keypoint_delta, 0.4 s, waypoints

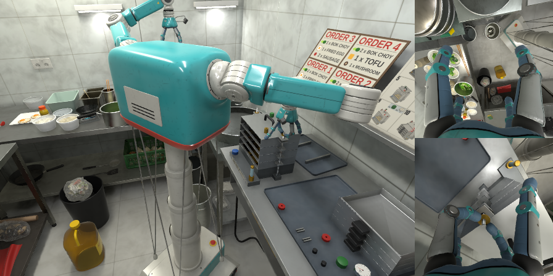R 313 506 852, -1 100 1, -30 -1 95, 17, tips 0 -15 111, 84 0 118, 0 15 111, -79 0 120. L -207 210 1403, 0 100 0, 76 0 -65, 126, tips 0 73 123, 73 0 123, 0 -73 123, -73 0 123. Base. Camera 746, -1 52 86, 100 2 0

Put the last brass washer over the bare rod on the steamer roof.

R500510499496499515505499487t500504497i503500497m500494498r500500500 L500500500 B500500500
